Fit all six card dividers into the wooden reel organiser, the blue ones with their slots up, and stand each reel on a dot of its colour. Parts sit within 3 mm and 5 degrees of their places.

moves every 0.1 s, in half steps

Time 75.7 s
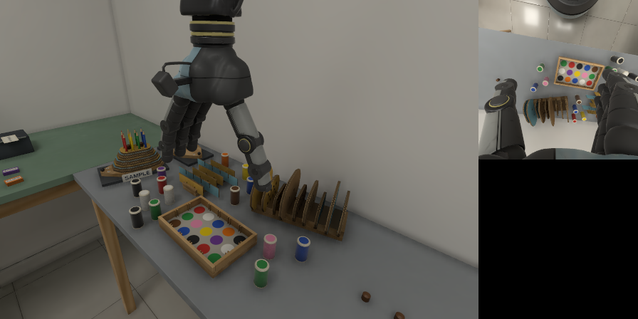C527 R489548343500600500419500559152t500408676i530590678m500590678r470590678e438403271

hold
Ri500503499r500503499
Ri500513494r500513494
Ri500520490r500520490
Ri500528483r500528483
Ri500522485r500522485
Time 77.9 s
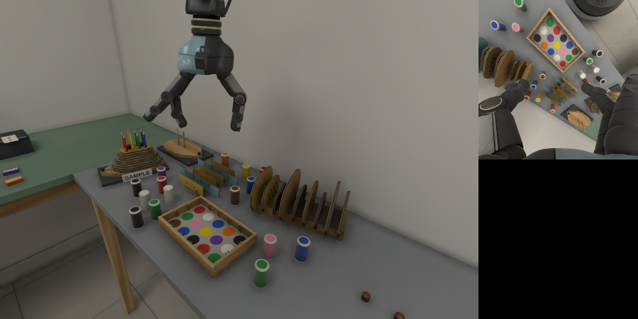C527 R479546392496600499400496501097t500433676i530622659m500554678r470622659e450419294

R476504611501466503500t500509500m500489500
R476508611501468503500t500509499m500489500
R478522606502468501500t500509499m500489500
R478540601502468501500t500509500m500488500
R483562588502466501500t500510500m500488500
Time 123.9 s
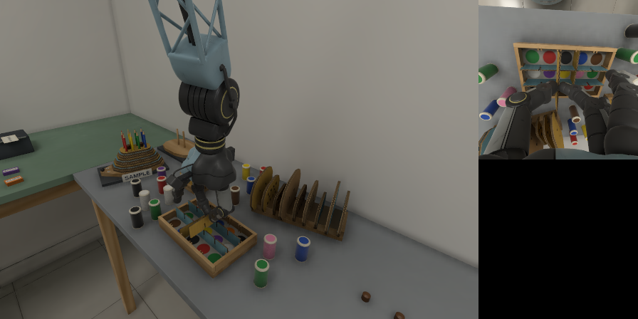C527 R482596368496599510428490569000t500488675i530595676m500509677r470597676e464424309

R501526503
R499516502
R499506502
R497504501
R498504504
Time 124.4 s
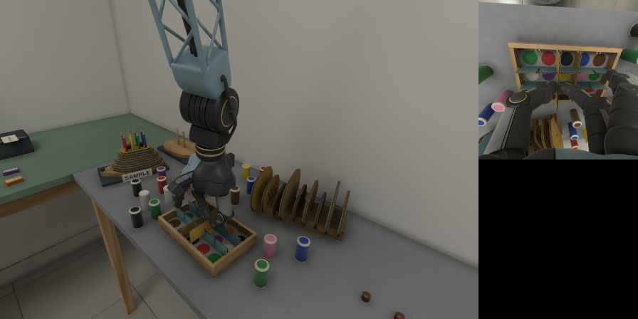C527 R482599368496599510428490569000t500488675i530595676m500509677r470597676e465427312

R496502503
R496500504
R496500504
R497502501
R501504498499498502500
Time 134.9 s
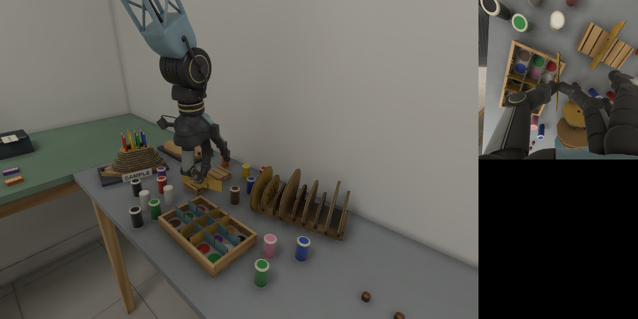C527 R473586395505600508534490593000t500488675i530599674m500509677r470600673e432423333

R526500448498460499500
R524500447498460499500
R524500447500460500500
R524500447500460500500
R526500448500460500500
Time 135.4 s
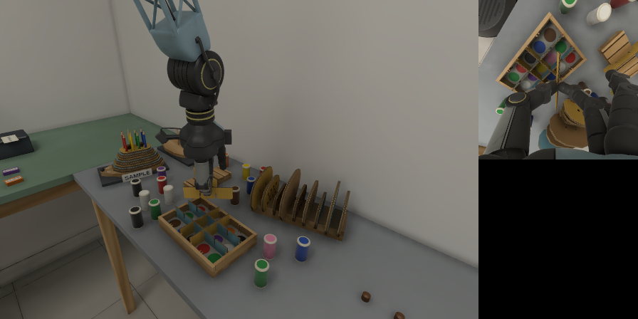C527 R480586381502600509499491600000t500488675i530595676m500509677r470596676e444420322

R525502450498460499500
R525504450499462497500
R524504452501462498500
R521508454500460500500
R520510461500460500500
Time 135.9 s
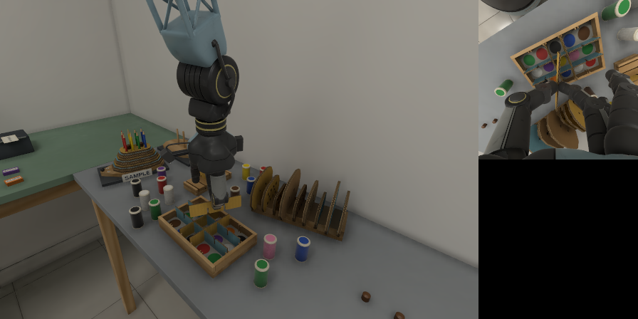C527 R485587369500599510465491593000t500488675i530595676m500509677r470596676e454419311

R515514465501460498500
R513514470501460498500
R511516474501460498500
R511520483500460500500
R506522487500470500500
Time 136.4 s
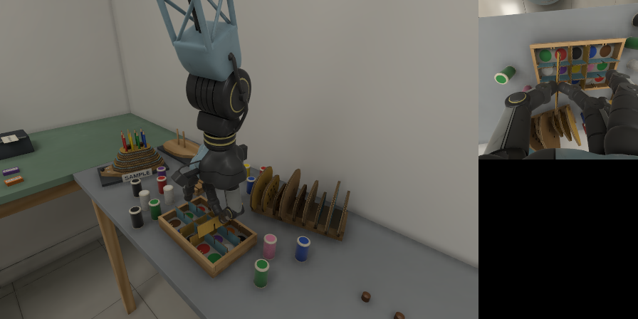C527 R489591362498599510434491574000t500488675i530595676m500509677r470596676e464421304

R504522493500484500500
R500516496
R501508498
hold
hold
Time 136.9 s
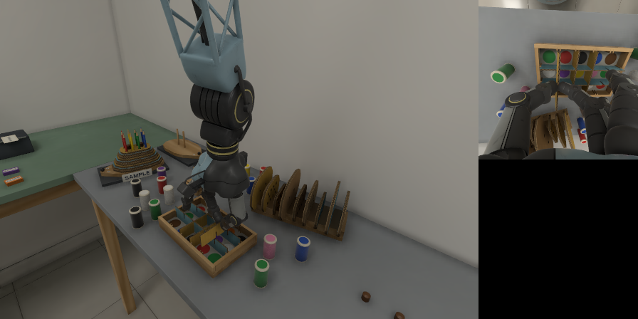C527 R489594361497599510429491570000t500488675i530595676m500509677r470596676e467424304

hold
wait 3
R499510502
R499520502498500499500
R500522500
R500516500
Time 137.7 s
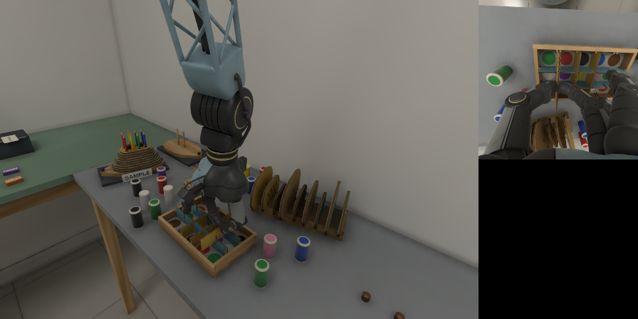C527 R489598361497600509429492570000t500488675i530595676m500509677r470596676e467426306

R498508499
R497506501
R496502504
R496502504
R496500504
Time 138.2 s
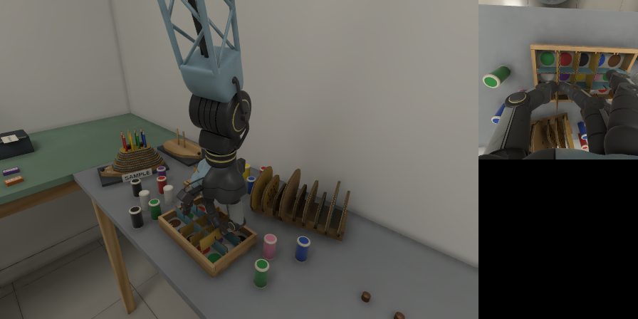C527 R488599362497600509429492570000t500488675i530595676m500509677r470596676e467427308

R496502503
R497502501500498500500
R501504498500496500500
R502504496499496502500t500509496m500488495r500499500
R502504496496500503500
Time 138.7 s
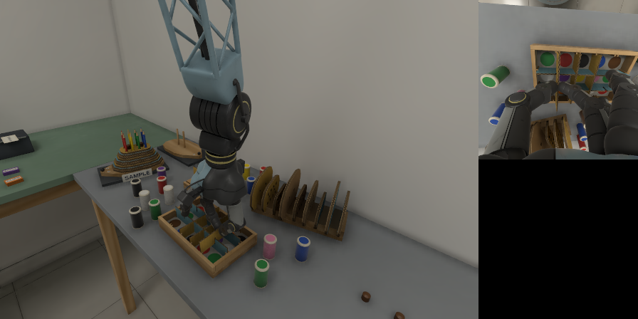C527 R488600362497600509427492568000t500488675i530595676m500509677r470595676e468427308

R504502497496506503500
R504502497496508503500
R503502499
R499502502499496502500
R498500504499492502500
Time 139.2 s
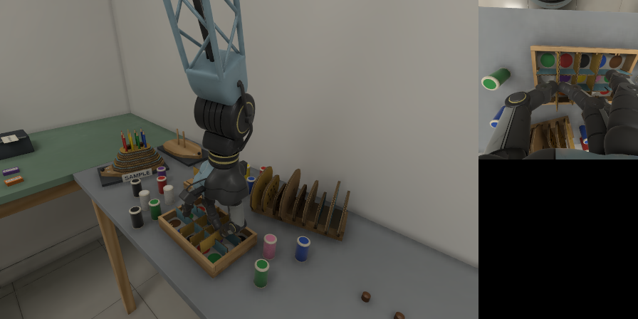C527 R488600362495600507429492570000t500488675i530595676m500509678r470595676e469428308

R498500504499492502500
R500502500497498501500
R503504499497504501500
hold
hold
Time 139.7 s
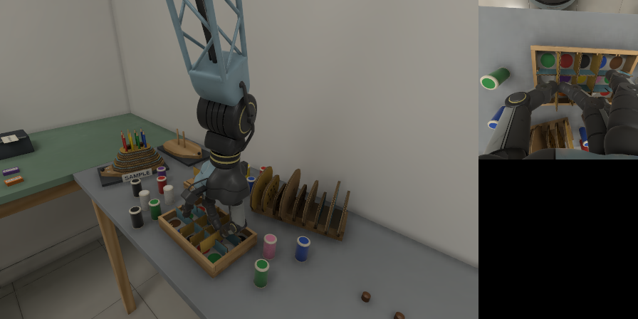C527 R489601362494600505429492570000t500488675i530595676m500509678r470595676e470429309

hold
hold
R503506499503500504500
R504512497504500509500
R504516497
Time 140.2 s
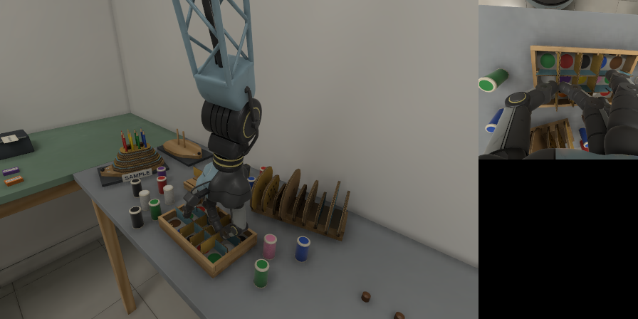C527 R489602362490599507429488569000t500488675i530595676m500509678r470595676e473431306

R503516499
R499514502
R500514500
hold
hold
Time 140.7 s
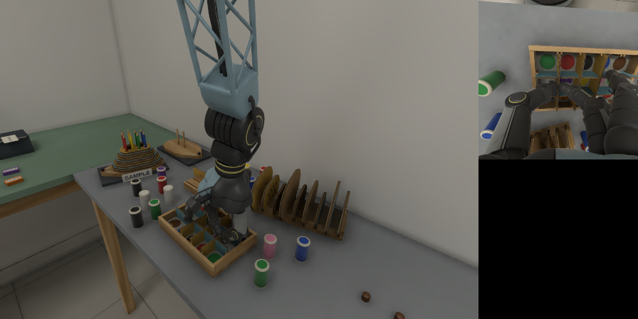C527 R489605362490599507429488569000t500488675i530595676m500509678r470595676e475434306

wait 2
Rt500506498m500490496
Rt500502499m500497499
Rt500499500m500501500
hold
Rt500499500
Rt500499500m500501500
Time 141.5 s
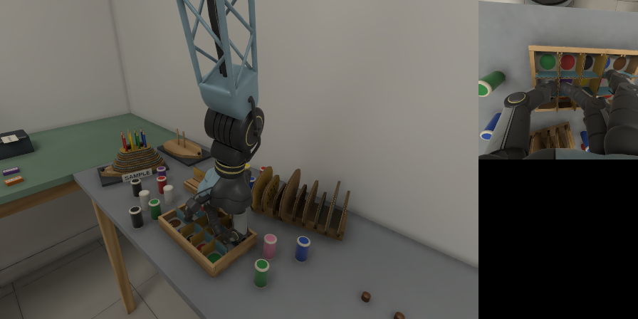C527 R489605362490599507429488569001t500487675i530595676m500511678r470595676e475434306

Rt500497500m500503500
Rt500493500i500510495m500507500r500510495
Ri500517491m500506500r500517491
Rt500496501i500517490m500504500r500517491
R500496500i500516489r500516490
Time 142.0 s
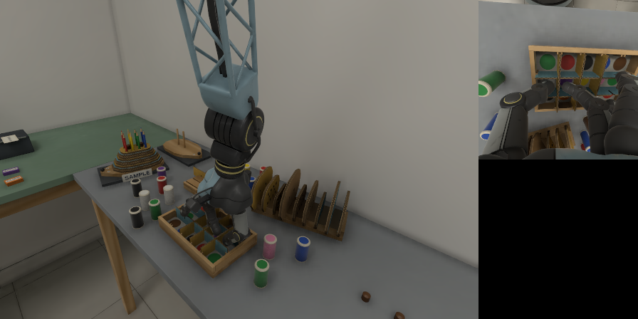C527 R489605362490599507429488569014t500480675i530611667m500517678r470611667e475434306

R500482500i500513490r500514490
R499464502500504500500i500510493r500510492
R497452505500516500500i500506495r500506494
R495450515500528500500i500503497r500503497
R489456535500536500500
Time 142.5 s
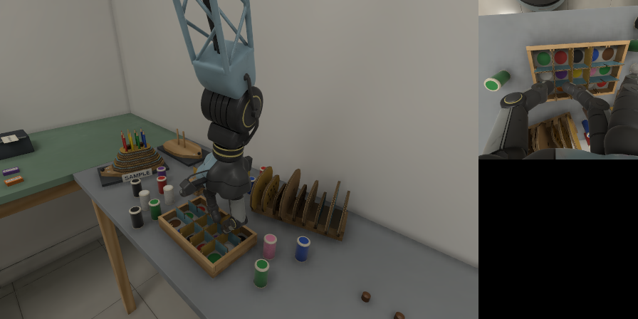C527 R489596364491599509439488578014t500480676i530620661m500518678r470624658e471428304

R485466553500540500500i500505496
R481480569500540500500i500505496
R478490576501540498500
R479496579499540497500
R476498580498540499500
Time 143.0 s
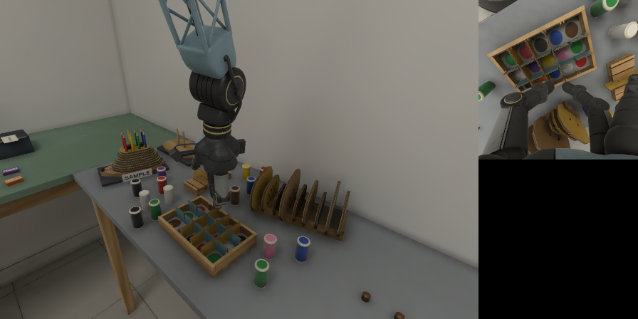C527 R484592381495599510470489595014t500480676i530624657m500518678r470624657e459425316

R478500580500538500500e447512570
R479500579501538498500e445512566
R476500580501538498500
R476500580498540499500
R479500579500540500500
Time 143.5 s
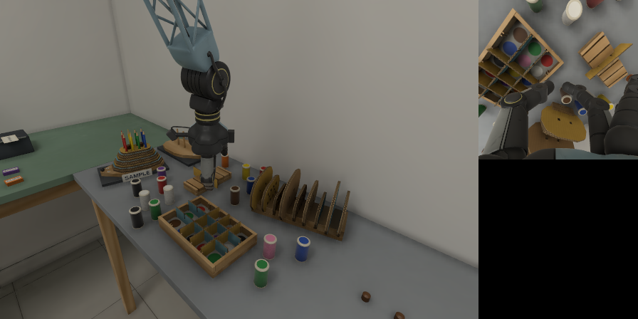C527 R478592402499599510505490599014t500480676i530624657m500518678r470624657e446429333

R478500580501540498500
R477502578501538498500
R476504580498538499500
R478506576498538499500
R480510571501540498500
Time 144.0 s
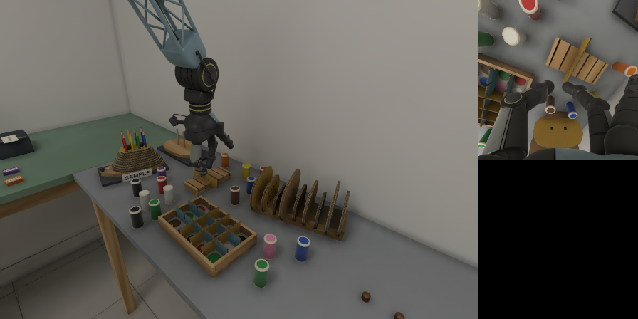C527 R473593421503600509539491592014t500480676i530624657m500518678r470624657e433437347

R482514563501540498500
R487516554500540500500
R488522541500538500500
R492524530501534498500
R493524519501522498500
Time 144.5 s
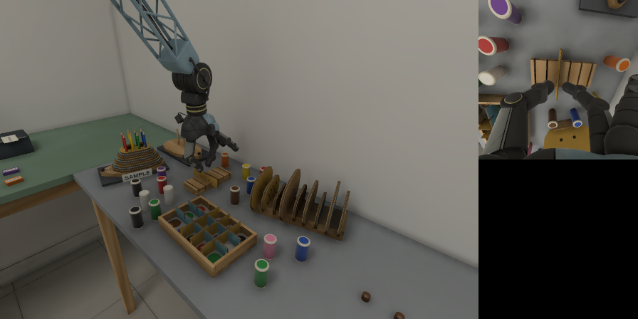C527 R470598432506600507565491576014t500480676i530624657m500518678r470624657e423446358

R498520508
R501512503
hold
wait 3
Rt500503500m500497500
Rt500503499m500496499r500499501
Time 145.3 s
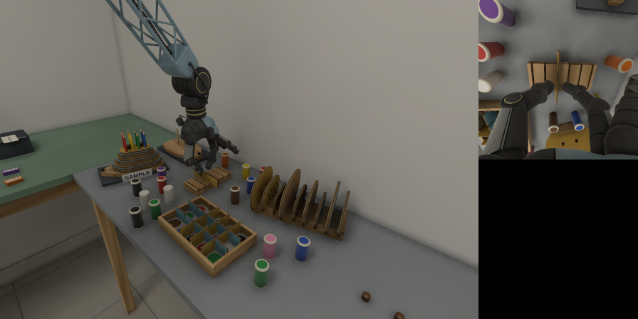C527 R469600433507600507567491573014t500480676i530625657m500518678r470624657e422449360

Rt500501500m500499500r500501500
Rt500501500m500499500
R500508500t500504499i500499501m500494498r500497502
R503518499t500501500i500500499m500500501r500499501
R503526499t500502499i500499500m500497499
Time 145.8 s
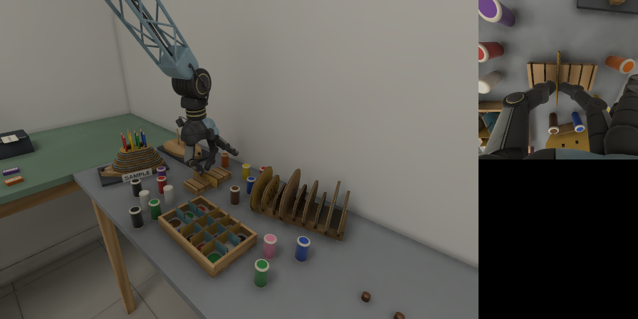C527 R469601433507600507567491573006t500484675i530624657m500513677r470622660e422450360

R502524501t500499500i500501499m500502501r500505496
R500516500i500503497r500503497
R498508499t500499501i500503497
Ri500505496
Ri500503497r500503497
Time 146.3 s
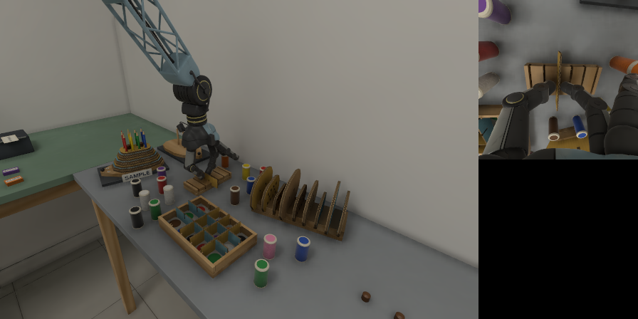C527 R470606433507600507567491573007t500483676i530620661m500514678r470622659e423452361

hold
Rt500502500i500503497m500499500r500503498
Rt500505500m500496500
Rt500505500
Rt500505500m500496500
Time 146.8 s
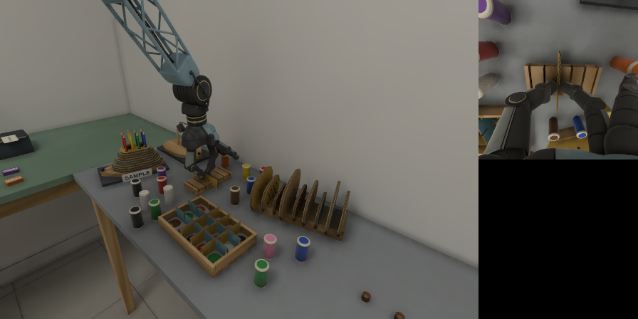C527 R470606433507600507567491573002t500486676i530620661m500511678r470624657e423452361

R500496500t500502500m500499500
R500482500t500503499i500504497m500495498r500499501
R501464498t500506497i500500499m500489495r500494505
R500448491500506500500t500509495i500495504m500485493r500493506
R500446482500514500500i500492506r500492506
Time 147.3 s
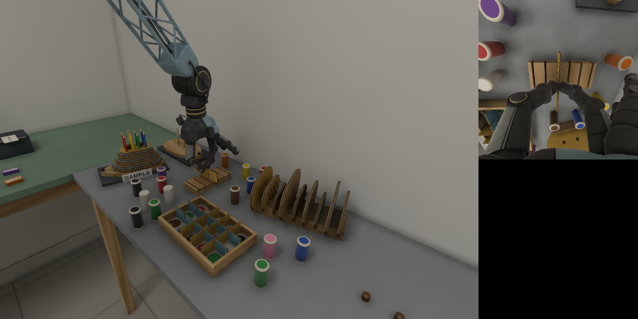C527 R470600433507600507568490572000t500488676i530620661m500510677r470620661e422448359

R497456474500526500500t500509496i500492506r500492506
R498468468498534499500i500492506r500492506
R496476462497538501500i500492505r500492505
R497482456497540501500i500492505r500492505
R499486453498540499500i500492505r500492505
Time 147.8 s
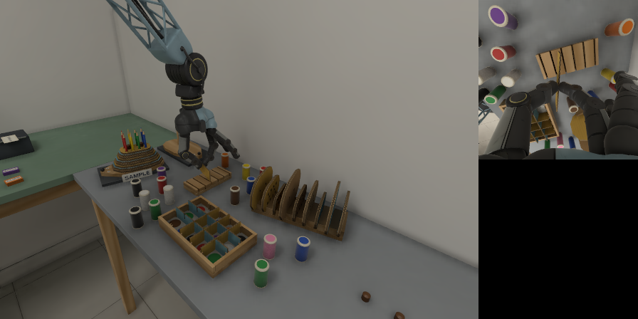C527 R469591423508600504588491547000t500489675i530606671m500510677r470607670e415440356

R497488452498540499500i500492505r500492505
R496492451496540500500i500493504r500492505
R498496450496540500500i500496502r500493504e467492499
R498498450497540501500e469492500
R496498451498540499500i500498501e474492498
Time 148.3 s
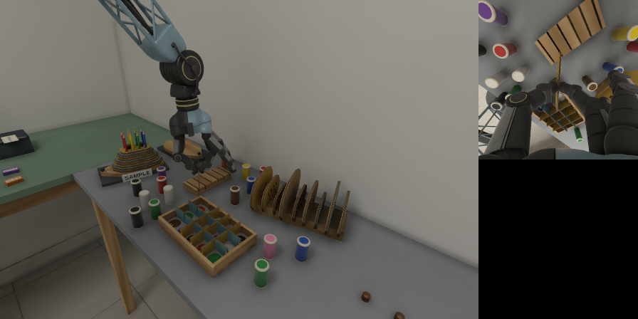C527 R469590412509600499598491517000t500489675i530599675m500510677r470598675e407436354

R496498449497540501500e478492496
R498502450497538501500e481494497
R497502452497538501500e483496498
R496502453497540501500
R498502454497540501500
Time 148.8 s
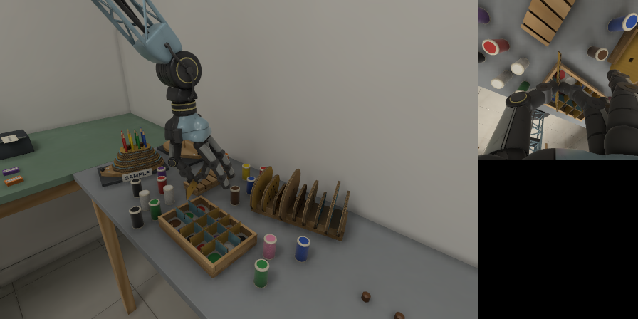C527 R468590398507600494597492478000t500489675i530597676m500510677r470597676e403434353

R499504457497540501500
R499504462497540501500
R497506465497540501500
R500506469497538501500
R499508470497538501500
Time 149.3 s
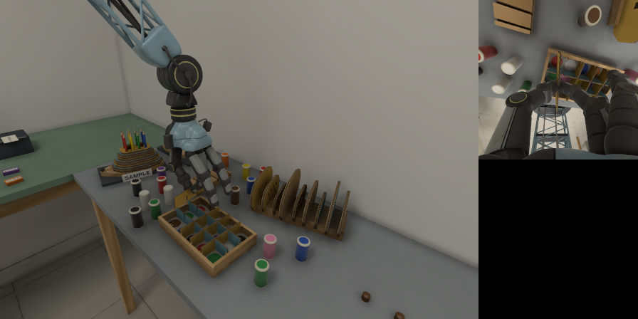C527 R467591388504599491584492446000t500489675i530597676m500510677r470597676e400435354

R501508476499538502500
R499510479499536502500
R499514484499524502500
R499516488
R500510496
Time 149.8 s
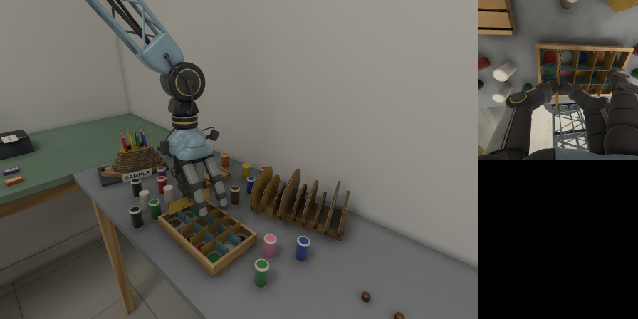C527 R467594384501599489571492430000t500489675i530597676m500510677r470597676e401437355

R501504498
hold
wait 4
R499512497501500498500
R499522497502498496500
R499524497
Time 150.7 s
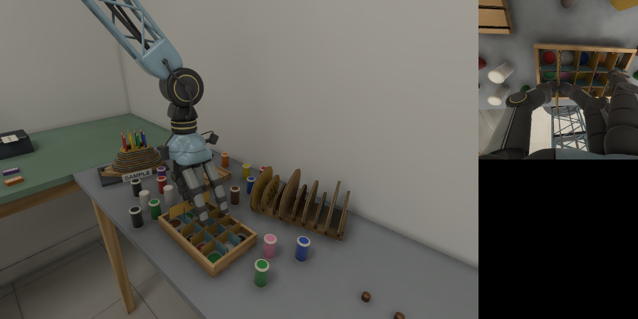C527 R467597384502599490572492431000t500489675i530597676m500510677r470597676e401438356

R500516500
R501510498
R503506499
R504502497
R504500496
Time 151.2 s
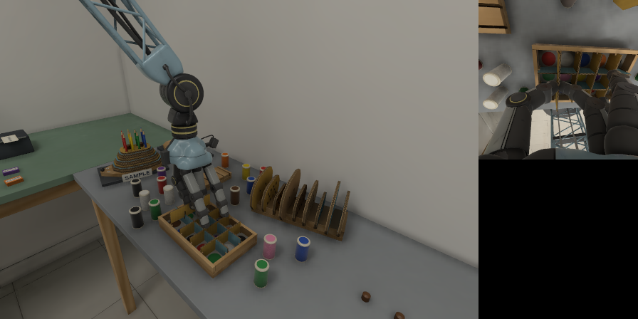C527 R467599384502599490572491431000t500489675i530597676m500510677r470597676e402440357

R504500496
R504500496
R501502498
R499504502500498500500
R498504504501496498500
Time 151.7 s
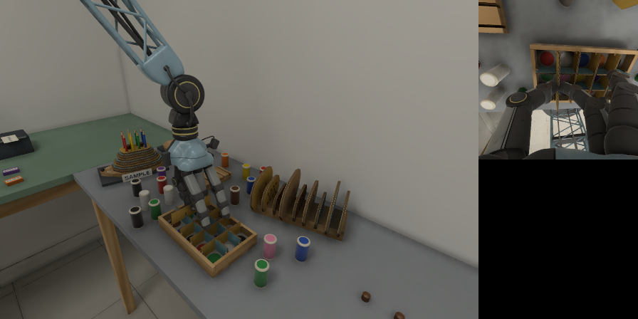C527 R468600383502599490572492431000t500489675i530597676m500510677r470597676e403440357

R498504504502498496500
R495502502504504497500
R495502502504508497500
hold
R501502498501498498500
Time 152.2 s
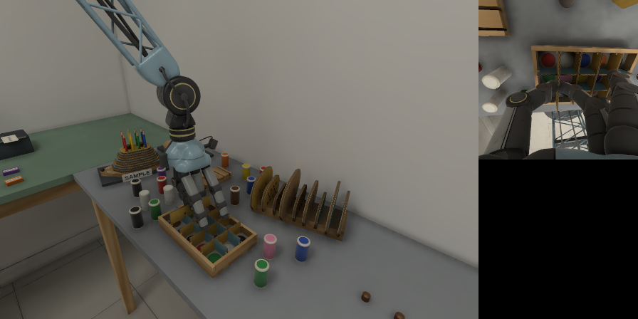C527 R467600384504600492570491429000t500489675i530597676m500510677r470597676e402439357

R502502496501494498500
R503502495503492499500
R499502497503498499500
R498502499501504498500
R499502502501504498500
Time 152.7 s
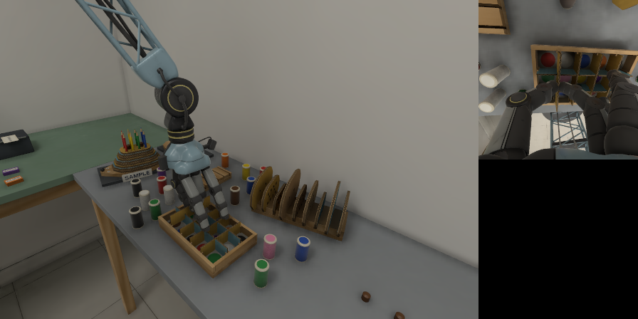C527 R467601383506600493571491430000t500489675i530597676m500510677r470597676e402438357

hold
hold
hold
hold
hold
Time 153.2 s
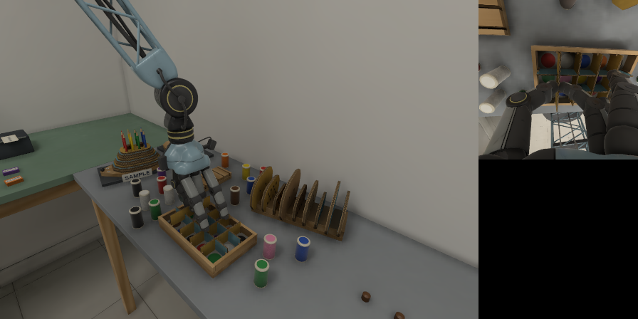C527 R467601383506600494571491430000t500489675i530597676m500510677r470597676e402439357

hold
R500504500499500497500
R501510498498502495500
R501514498
R501516498
